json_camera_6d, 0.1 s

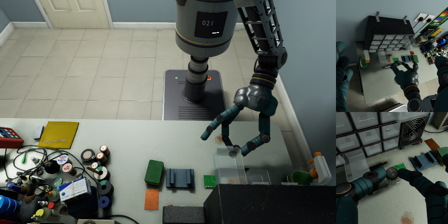R 261 127 750, -34 94 6, -91 -35 22, 25, tips 0 -28 231, 37 125 232, 0 25 234, -37 125 232. L 537 -152 472, -48 87 11, -87 -46 -15, 202, tips 0 120 232, 37 -117 234, 0 -117 234, -37 -117 234. Camera 1628, -1 -57 -82
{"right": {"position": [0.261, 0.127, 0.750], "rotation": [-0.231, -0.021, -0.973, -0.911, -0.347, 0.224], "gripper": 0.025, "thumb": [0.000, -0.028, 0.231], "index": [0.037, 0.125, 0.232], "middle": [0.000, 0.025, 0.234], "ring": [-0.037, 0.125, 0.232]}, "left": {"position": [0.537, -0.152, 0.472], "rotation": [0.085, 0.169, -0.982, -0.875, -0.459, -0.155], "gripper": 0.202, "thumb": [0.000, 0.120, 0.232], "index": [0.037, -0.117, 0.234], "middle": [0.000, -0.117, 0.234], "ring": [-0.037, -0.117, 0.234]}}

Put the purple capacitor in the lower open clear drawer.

{"right": {"position": [0.301, 0.156, 0.721], "rotation": [-0.211, -0.011, -0.977, -0.936, -0.287, 0.205], "gripper": 0.010, "thumb": [0.000, -0.015, 0.227], "index": [0.037, 0.124, 0.232], "middle": [0.000, 0.005, 0.226], "ring": [-0.037, 0.124, 0.232]}, "left": {"position": [0.537, -0.152, 0.472], "rotation": [0.083, 0.169, -0.982, -0.875, -0.460, -0.153], "gripper": 0.202, "thumb": [0.000, 0.120, 0.232], "index": [0.037, -0.117, 0.234], "middle": [0.000, -0.117, 0.234], "ring": [-0.037, -0.117, 0.234]}}
